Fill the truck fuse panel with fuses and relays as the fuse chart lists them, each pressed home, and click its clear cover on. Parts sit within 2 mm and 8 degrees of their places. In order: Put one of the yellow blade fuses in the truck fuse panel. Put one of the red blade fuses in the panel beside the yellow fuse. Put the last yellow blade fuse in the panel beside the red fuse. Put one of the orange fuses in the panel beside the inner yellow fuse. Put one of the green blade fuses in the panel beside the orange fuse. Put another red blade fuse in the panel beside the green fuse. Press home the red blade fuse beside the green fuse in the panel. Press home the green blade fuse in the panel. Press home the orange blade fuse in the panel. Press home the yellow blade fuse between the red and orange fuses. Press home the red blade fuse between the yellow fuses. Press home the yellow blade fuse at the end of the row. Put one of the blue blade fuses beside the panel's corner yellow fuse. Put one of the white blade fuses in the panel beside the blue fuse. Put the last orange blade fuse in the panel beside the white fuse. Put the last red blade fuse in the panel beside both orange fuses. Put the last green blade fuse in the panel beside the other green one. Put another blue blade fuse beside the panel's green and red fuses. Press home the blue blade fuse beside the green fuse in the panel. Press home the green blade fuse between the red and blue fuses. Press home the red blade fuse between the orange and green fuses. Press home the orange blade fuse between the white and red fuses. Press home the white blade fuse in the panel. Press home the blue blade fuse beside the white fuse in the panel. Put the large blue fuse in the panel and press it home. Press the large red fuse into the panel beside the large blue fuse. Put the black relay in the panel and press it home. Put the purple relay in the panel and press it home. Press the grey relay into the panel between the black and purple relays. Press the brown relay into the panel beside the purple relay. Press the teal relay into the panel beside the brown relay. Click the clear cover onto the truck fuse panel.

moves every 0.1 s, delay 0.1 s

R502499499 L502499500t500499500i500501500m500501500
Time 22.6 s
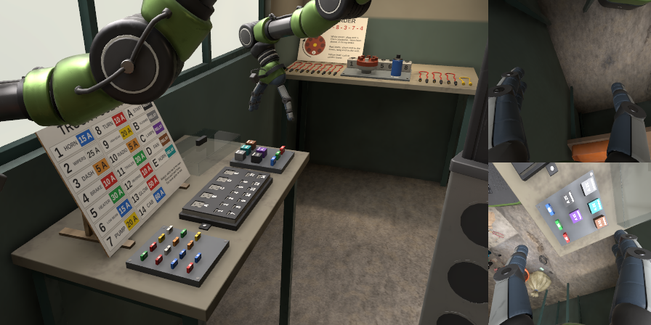C525 R521605572500600500427500569126t500425646i512574647m488574647e559519520 L397605380500600500573500431126t500575645i512426647m488426647e469529388

R508500503501501501500 L502499503501502500500t500491500i500509500m500509500
R516502509502504502500 L503498509504504500500t500488500i500512500m500512500
R531505517505507503500 L504497517507509501500t500489500i500511500m500511500
R544507524507511505500 L506496524510513501500t500489500i500511500m500511500
R556508527509513506500 L507495529512516501500t500489500i500511500m500511500
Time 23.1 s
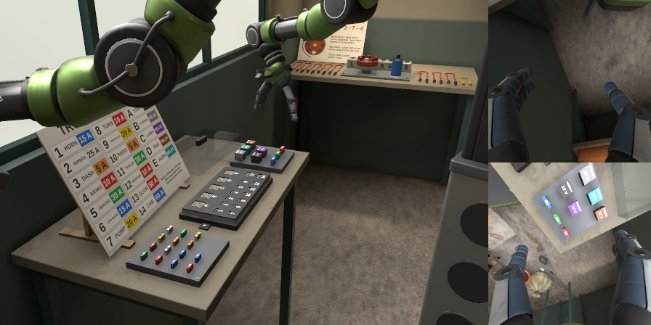C525 R527606576498600503431496572126t500425646i512574647m488574647e563522520 L397605383500600505568504427106t500562646i512439647m488439647e470530388

R562507526510514506500 L509495531513517501500t500489500i500511500m500511500
R564505522510514505500 L510494531513518502500t500489500i500511500m500511500
R565502518510514505500 L511493530512518502500t500489500i500511500m500511500
R566499513511514504500 L511492529512518502500t500489500i500511500m500511500
R567497509511514504500 L513492528512518502500t500489500i500512500m500512500
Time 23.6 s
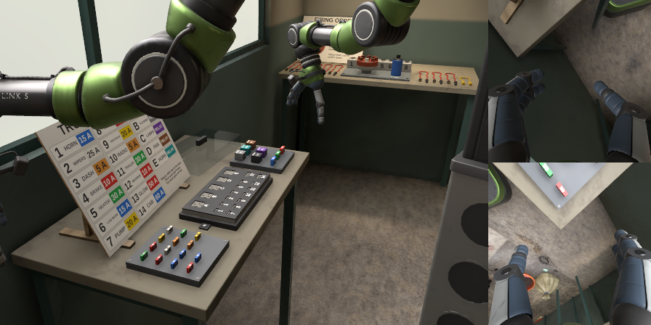C525 R553608586492598518448480583126t500425646i512574647m488574647e581534514 L401603397502597523547519414072t500545646i512456647m488456647e477535390

R567495504511515503500 L514491526512519502500t500489500i500512500m500512500
R567492500511515503500 L515490525511519502500t500488500i500512500m500512500
R566490495511515502500 L515489525510519502500t500488500i500512500m500512500
R566487491512514502500 L516489524510519502500t500487500i500513500m500513500
R564485486512514501500 L517488523510520503500t500487500i500513500m500513500
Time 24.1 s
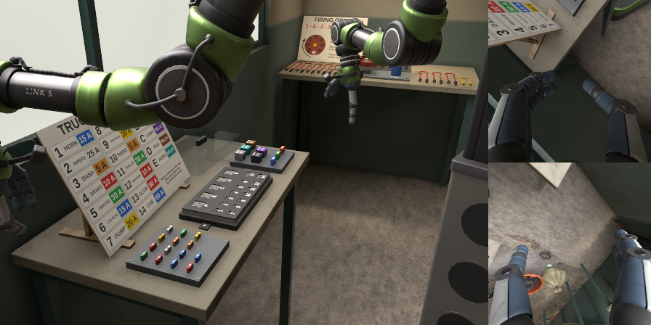C525 R581606588493593535468464588126t500425646i512574647m488574647e595543500 L407599409507593537522535409036t500527646i512474647m488474647e484539391

R562482482512514500500 L518488521509520503500t500493500i500506500m500506500
R560480478511514500500 L519487520509520503500t500491497i500507498m500507498
R558477474511514500500 L520487519509520503500t500495499i500505499m500505499
R555475471511514499500 L521487518508520504500t500493497i500505498m500505498
R553473468511514499500 L521487517508520504500t500488495i500509497m500509497
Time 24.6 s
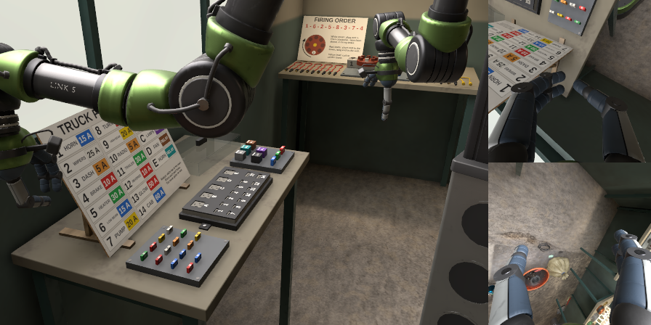C525 R607597580500586551486449585126t500425646i512574647m488574647e603548482 L415593418516588545493547412010t500514644i512486646m488486646e491542392

R545475470510513498500 L521487516507520504500t500499500i500501500m500501500
R536478474508511498500 L521486515507520504500t500497499i500504499m500504499
R523485481505507498500 L522486514507521505500t500504502i500498501m500498501
R512492490503504499500 L522485513507521505500t500498500i500502500m500502500
R505497496 L523486511506521505500t500503502i500498501m500498501
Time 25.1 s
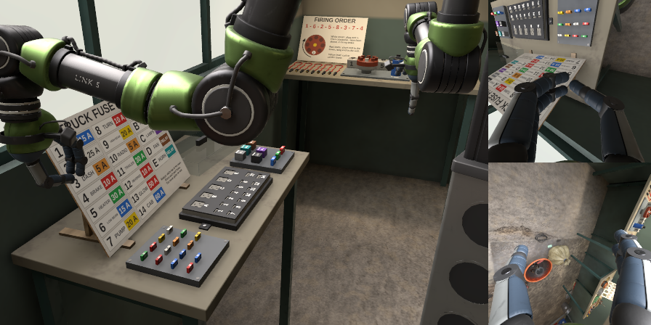C525 R623588570510579561498439579126t500425646i512574647m488574647e603550467 L424588425524584548464554424001t500509643i512490645m488490645e498545392

L523485511506520505500t500499500i500501500m500501500
L524486509506520506500t500505502i500497501m500497501
L524485508505520506500
L524485507505520506500
L523485506505521506500i500499501m500499501
